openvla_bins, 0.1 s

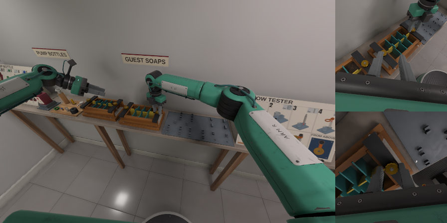R -63 -3 694, 1 78 63, 79 38 -48, 33. L -347 -104 594, 74 21 64, 43 58 -69, 33. Base. Camera 1350, 0 -76 -65

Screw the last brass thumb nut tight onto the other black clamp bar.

128 124 125 128 128 128 77 128 128 128 128 128 128 77 128 128 128
